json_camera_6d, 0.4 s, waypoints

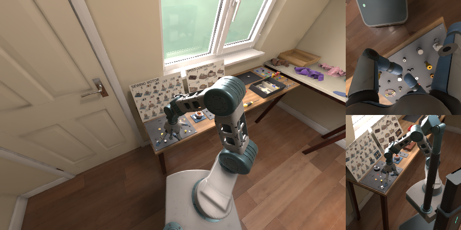R 0 138 790, 1 65 76, -63 -59 50, 12, tips 0 -15 128, 124 0 138, 0 15 128, -124 0 138. Base. Head -1 50. Camera 1496, 0 -64 -77
{"arm": {"position": [0.000, 0.138, 0.790], "rotation": [-0.777, 0.483, -0.403, -0.629, -0.591, 0.505], "gripper": 0.012, "thumb": [0.000, -0.015, 0.128], "index": [0.124, 0.000, 0.138], "middle": [0.000, 0.015, 0.128], "ring": [-0.124, 0.000, 0.138]}, "base": [0.000, 0.000, 0.000], "head": [-0.011, 0.874]}

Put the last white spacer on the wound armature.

{"arm": {"position": [-0.002, 0.173, 0.831], "rotation": [-0.777, 0.481, -0.406, -0.630, -0.592, 0.503], "gripper": 0.012, "thumb": [0.000, -0.016, 0.128], "index": [0.124, 0.000, 0.139], "middle": [0.000, 0.016, 0.128], "ring": [-0.123, 0.000, 0.139]}, "base": [0.000, 0.000, 0.000], "head": [-0.011, 0.874]}
